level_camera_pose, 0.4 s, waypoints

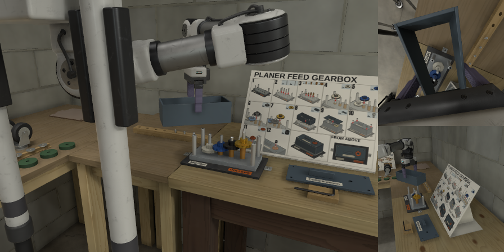R 15 216 896, -2 100 0, -20 0 98, 97. Base. Camera 399, 0 31 95, 100 1 0
R504554474498600500480500598097 B500500500

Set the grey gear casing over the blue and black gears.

R524549466499600500527500596087
